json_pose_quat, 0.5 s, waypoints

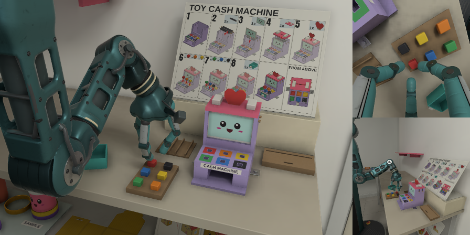R 356 160 55, 4 3 -100, -94 34 -2, 29, tips 0 -22 153, 20 11 152, -20 11 152. Base. Camera 31 -450 456, 49 77 -42, 85 -52 3
{"arm": {"position": [0.356, 0.160, 0.055], "rotation": [0.022, -0.575, 0.818, 0.000], "gripper": 0.029, "thumb": [0.000, -0.022, 0.153], "index": [0.020, 0.011, 0.152], "middle": [-0.020, 0.011, 0.152]}, "base": [0.000, 0.000, 0.000]}

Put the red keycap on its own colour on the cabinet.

{"arm": {"position": [0.353, 0.161, 0.029], "rotation": [0.027, -0.573, 0.819, 0.005], "thumb": [0.000, -0.023, 0.153]}, "base": [0.000, 0.000, 0.001]}
